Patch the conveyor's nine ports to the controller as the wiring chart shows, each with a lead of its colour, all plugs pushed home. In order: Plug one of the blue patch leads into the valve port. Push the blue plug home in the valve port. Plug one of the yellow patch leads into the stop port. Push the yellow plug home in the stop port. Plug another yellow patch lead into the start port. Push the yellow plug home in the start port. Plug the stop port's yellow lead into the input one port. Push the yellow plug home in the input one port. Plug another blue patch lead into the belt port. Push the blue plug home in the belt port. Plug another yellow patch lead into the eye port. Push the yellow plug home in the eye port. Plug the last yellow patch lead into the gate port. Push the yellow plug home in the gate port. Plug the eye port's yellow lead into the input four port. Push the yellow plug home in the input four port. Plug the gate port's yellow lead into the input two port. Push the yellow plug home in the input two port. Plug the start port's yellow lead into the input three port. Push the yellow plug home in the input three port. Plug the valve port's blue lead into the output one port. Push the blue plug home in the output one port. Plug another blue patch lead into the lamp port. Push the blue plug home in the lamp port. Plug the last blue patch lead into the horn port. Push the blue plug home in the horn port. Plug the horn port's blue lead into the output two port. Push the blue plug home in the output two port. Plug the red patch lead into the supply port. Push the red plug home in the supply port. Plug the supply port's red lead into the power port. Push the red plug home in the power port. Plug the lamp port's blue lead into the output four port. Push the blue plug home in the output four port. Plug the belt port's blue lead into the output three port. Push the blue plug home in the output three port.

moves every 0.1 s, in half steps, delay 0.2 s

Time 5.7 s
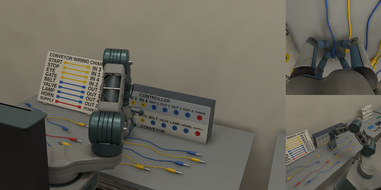C523 R481708609500600500407500463033t500474657i526500657m500526657r474500657e476599551

Rr499500500
hold
R500504500
R500500500i501500501m500501501
R500496500t500499500
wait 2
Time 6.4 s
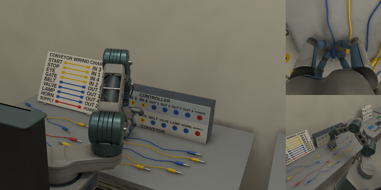C523 R482708609500600500407501463033t500474657i526500657m500526657r474500657e476599552

hold
Rm500493501r507500501
hold
Rm500492500r507500501
Rm500491498r507500499
Rm500489497r510500498
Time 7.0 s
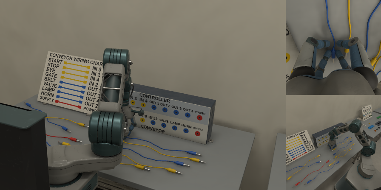C523 R481707609500600501407500463030t500473657i527500658m500522659r479500658e476598551

Rm500488496r511500497
Rm500486494r513500495
Rm500485493r515500493
Rm500485493
Rr515500493
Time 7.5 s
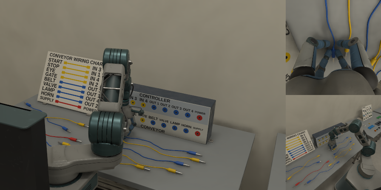C523 R481707609500600501407500463027t500473657i527500658m500519659r481500660e476598551

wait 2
R502496499
R502488499
R500476500
R498464501
R498454501
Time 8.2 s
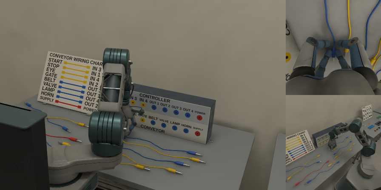C523 R482706609500600501407500463027t500473657i527500658m500519659r481500660e476598551

R500452500
R500468500
hold
hold
hold
